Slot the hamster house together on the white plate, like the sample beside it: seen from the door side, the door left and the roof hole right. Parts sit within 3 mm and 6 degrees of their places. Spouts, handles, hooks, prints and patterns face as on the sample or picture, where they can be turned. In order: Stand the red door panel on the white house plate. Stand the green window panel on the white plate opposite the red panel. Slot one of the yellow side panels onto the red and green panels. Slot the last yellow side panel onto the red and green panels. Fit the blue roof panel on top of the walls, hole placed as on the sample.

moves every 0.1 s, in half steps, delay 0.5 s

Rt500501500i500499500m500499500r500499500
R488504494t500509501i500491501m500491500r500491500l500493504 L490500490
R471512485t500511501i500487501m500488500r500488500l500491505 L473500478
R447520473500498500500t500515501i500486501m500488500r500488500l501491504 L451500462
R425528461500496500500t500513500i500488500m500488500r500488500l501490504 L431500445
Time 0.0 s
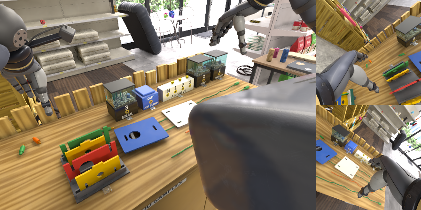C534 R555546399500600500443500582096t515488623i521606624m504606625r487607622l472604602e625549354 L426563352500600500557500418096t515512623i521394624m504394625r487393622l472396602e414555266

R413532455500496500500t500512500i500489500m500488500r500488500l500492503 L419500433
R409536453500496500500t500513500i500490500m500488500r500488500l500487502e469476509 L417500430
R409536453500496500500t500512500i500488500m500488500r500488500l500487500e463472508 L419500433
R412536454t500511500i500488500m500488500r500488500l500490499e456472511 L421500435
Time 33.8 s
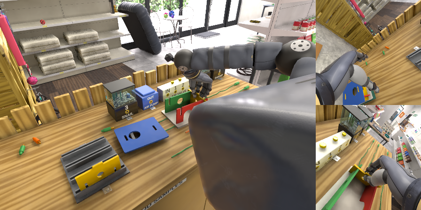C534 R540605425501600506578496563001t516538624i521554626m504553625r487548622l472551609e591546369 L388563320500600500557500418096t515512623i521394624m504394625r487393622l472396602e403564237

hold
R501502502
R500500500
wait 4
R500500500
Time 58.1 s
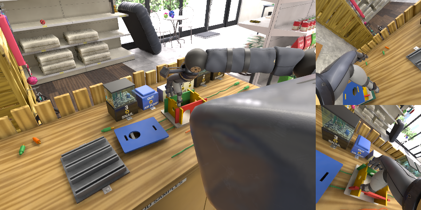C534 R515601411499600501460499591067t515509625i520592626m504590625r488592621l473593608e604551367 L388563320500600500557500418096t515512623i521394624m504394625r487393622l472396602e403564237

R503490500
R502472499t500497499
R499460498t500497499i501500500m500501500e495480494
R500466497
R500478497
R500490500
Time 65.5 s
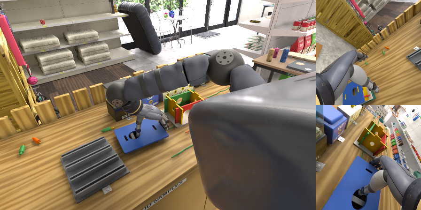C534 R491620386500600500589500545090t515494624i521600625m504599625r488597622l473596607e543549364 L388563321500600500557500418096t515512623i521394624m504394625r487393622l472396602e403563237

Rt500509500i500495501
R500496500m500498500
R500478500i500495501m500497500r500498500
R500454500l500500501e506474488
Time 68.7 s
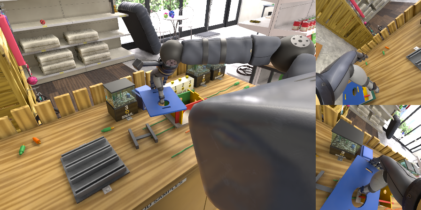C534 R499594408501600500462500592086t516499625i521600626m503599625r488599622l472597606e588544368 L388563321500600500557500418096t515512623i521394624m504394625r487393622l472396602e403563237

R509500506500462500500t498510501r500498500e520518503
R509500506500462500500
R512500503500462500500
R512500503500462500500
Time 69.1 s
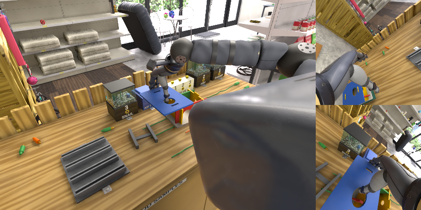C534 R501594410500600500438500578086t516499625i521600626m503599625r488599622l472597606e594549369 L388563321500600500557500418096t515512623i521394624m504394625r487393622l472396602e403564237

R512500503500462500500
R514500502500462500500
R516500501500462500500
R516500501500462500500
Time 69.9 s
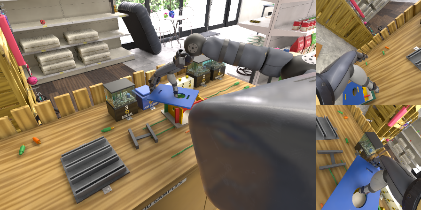C534 R506594411499600500405499532086t515499625i521600626m503600625r487599621l472597606e600558371 L388563321500600500557500418096t515512623i521394624m504394625r487393622l472396602e403563237

R520502500500462497500
R520502500499462498500
R521506502500462500500
R521506502500464500500
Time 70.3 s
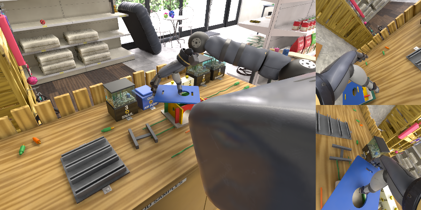C534 R509594412499600500400499505086t515499625i521600626m503600625r487599621l472597606e600561372 L388563321500600500557500418096t515512623i521394624m504394625r487393622l472396602e403564237

R523506500500466500500t501510501i500497501
R520508500500470500500
R516510501500478500500
R510512500499484498500e493498500
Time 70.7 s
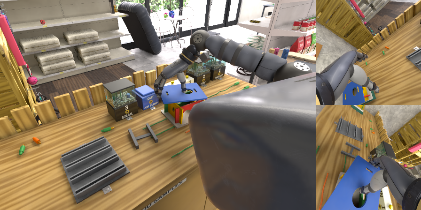C534 R513595412499600500403499476086t515499625i521600626m503600625r487599621l472597606e597564374 L388563321500600500557500418096t515512623i521394624m504394625r487393622l472396602e403563237

R504508499
R500502500502498499500
hold
hold
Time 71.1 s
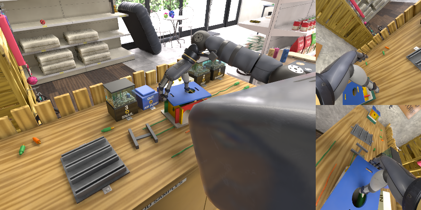C534 R518597412499600500410499456086t516499625i521601626m503600625r487599621l472597606e595566375 L388563321500600500557500418096t515512623i521394624m504394625r487393622l472396602e403563237

hold
R504504502500498500500t498510501i500495501m501498501
R506508501500496500500
R504510499499496498500
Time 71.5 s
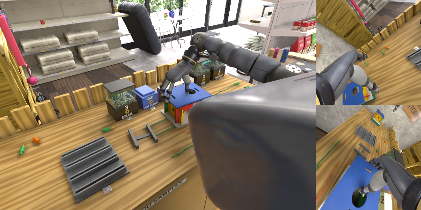C534 R518599412499600500412500453086t516499625i521601626m503600625r487599621l472597606e594566375 L388563321500600500557500418096t515512623i521394624m504394625r487393622l472396602e403563237

R502512499
R500514500
R500512500
R500512500
R500514500t501510501i500496501
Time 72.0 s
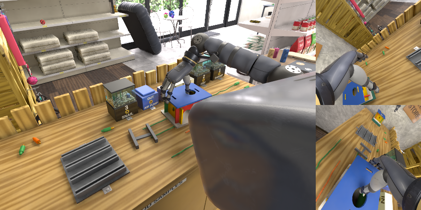C534 R519600412500600500413500451086t515499625i521600626m504600626r487599621l472597606e594566375 L388563321500600500557500418096t515512623i521394624m504394625r487393622l472396602e403563237

hold
hold
hold
hold
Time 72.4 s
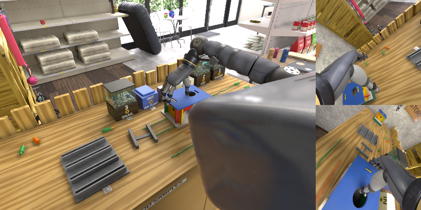C534 R519603412500600500413500450086t515499625i521600626m504600626r487599621l472597606e594567375 L388563320500600500557500418096t515512623i521394624m504394625r487393622l472396602e403563237

hold
R502496499
R500488500
R501484502
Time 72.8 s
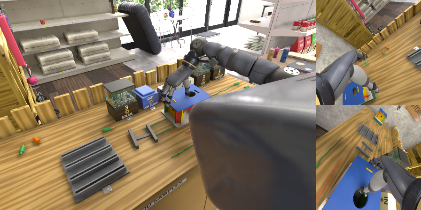C534 R519604412501600500413500450086t515499625i521600626m504600626r488599621l472597606e594568375 L388563320500600500557500418096t515512623i521394624m504394625r487393622l472396602e403563237

R500484500500500503500
hold
hold
R502498499
hold
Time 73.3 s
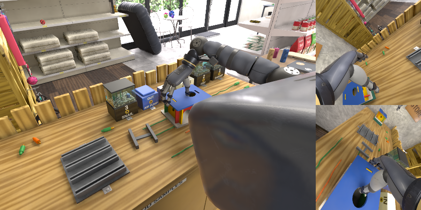C534 R519602412500600500413500450086t516499625i521601626m504600626r488599621l472597606e594567375 L388563321500600500557500418096t515512623i521394624m504394625r487393622l472396602e403563237

R500498500
Rm499498500
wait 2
R500502500500502503500
R500504500
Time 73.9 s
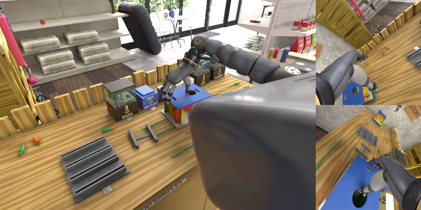C534 R519601412499600499413499450086t516499625i521601626m503600626r488599621l472597606e594567375 L388563321500600500557500418096t515512623i521394624m504394625r487393622l472396602e403563237

R502508499500500503500
R500512500
R500516500
R499514498
R500508500
R500504500
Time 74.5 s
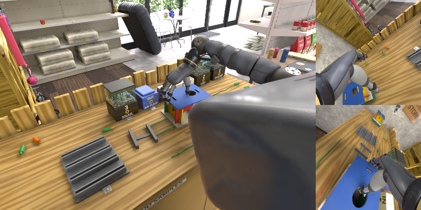C534 R519602412498600499413497451086t516499625i521601626m503600626r487599621l472597606e595568375 L388563321500600500557500418096t515512623i521394624m504394625r487393622l472396602e403563237

hold
hold
hold
R500506500t499512501r501497501
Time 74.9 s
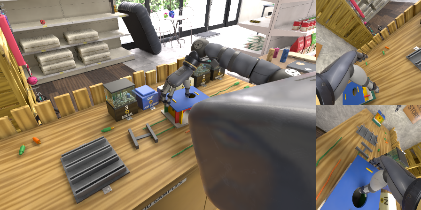C534 R519604412497600499413497451086t516499625i521601625m503600626r487599621l472597606e595569375 L388563321500600500557500418096t515512623i521394624m504394625r487393622l472396602e403563237

R500510500t499513501i500494502m500497500l500499501
hold
hold
Rr500498500
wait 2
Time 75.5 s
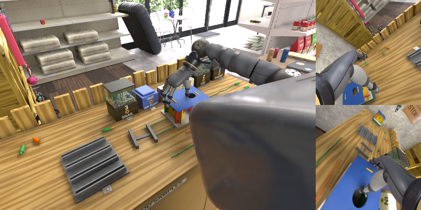C534 R519604412497600499413497451086t516500625i521601625m503599626r488599622l472597606e595569375 L388563320500600500557500418096t515512623i521394624m504394625r487393622l472396602e403563237

R501512502t500520501i500489502m501495500r500496500
R501516502t500523500i500487502m501494500
Rt500524500r500495501
Rr501494501
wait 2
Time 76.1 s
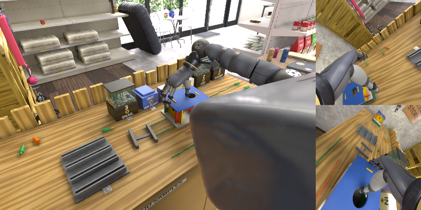C534 R519604412497600499413497451086t515500625i521601626m503599625r488599621l473594607e596569375 L388563320500600500557500418096t515512623i521394624m504394625r487393622l472396602e403563237

hold
R500500503500500500500
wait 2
R500502500
hold
R500500500
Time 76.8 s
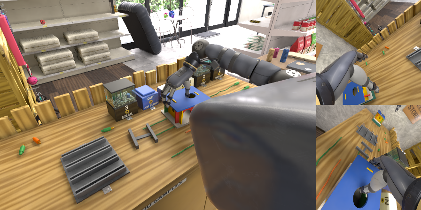C534 R519605412497600499413497451084t515501625i521600625m504598625r488599621l473594607e596570375 L388563320500600500557500418096t515512623i521394624m504394625r487393622l472396602e403563237

hold
hold
hold
hold
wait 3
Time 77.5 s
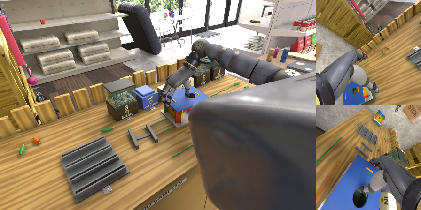C534 R519604412497600499413497451084t516500625i521600625m504599625r488599621l473595607e595570375 L388563321500600500557500418096t515512623i521394624m504394625r487393622l472396602e403563237

Rt500521500i500490502m500495500r500495501
Rt500509501i500496501m500498500r500498500l500501500
Rt500499500i500501500m500501500r500501500
Rt500498500i500502500m500502500r500502500l500501499
Rt500498500i500502500m500503500r500503500l500503499
Rt500497500i500502499m500504500r500504500l500504498
Rt500491498i500502499m500506500r500506500l500509495
Ri500503499
Rl500504498
Ri500504499l500500501
Ri500501500l500499501
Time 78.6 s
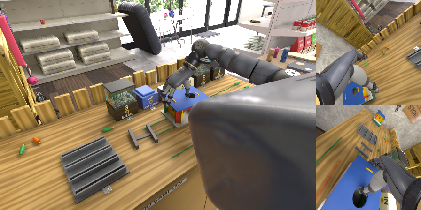C534 R519604412497600499413497451091t516497625i521604625m504602625r488602621l472597606e596570375 L388563321500600500557500418096t515512623i521394624m504394625r487393622l472396602e403563237

Rt499499500l500501500
hold
hold
hold
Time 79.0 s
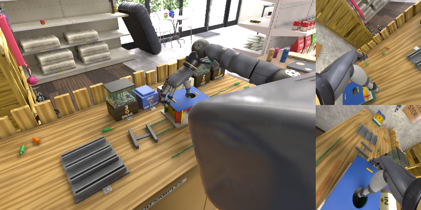C534 R519605413497600499413497451096t516489623i521606624m504606625r488607621l472604602e596570375 L388563321500600500557500418096t515512623i521394624m504394625r487393622l472396602e403563237

hold
hold
R500488500
R500472497
R502446489
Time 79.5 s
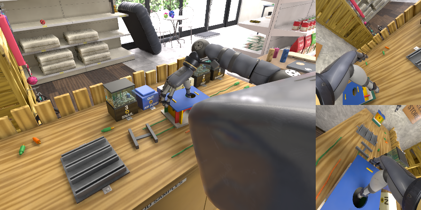C534 R519604413497600499413497451096t515488623i521606624m504606625r488607621l473603603e596570375 L388563321500600500557500418096t515512623i521394624m504394625r487393622l472396602e403563237

R503420478
R503414465
R505428456e514468489
R505450464499500498500
R505468476
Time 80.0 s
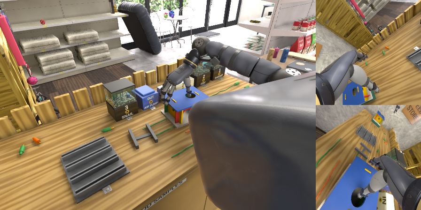C534 R519599412497600499413497451096t515488623i521606624m504606625r488607621l473603603e595568375 L388563321500600500557500418096t515512623i521394624m504394625r487393622l472396602e403563237

R503484488
hold
hold
hold
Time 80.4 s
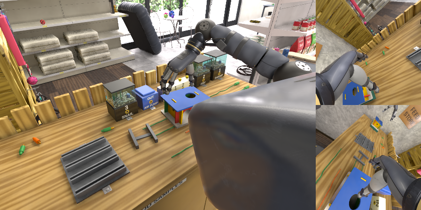C534 R520583404497600500413497451096t515488623i521606624m504606625r488607621l473603603e598561373 L388563320500600500557500418096t515512623i521394624m504394625r487393622l472396602e403564237

hold
hold
hold
hold
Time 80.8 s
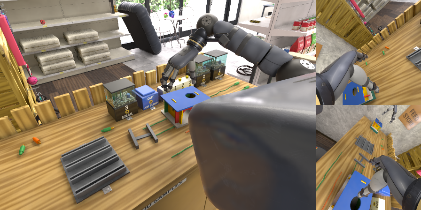C534 R520581402497600499413497451096t515488623i521606624m504606625r488607621l473603603e598561372 L388563321500600500557500418096t515512623i521394624m504394625r487393622l472396602e403564237

hold
hold
hold
hold
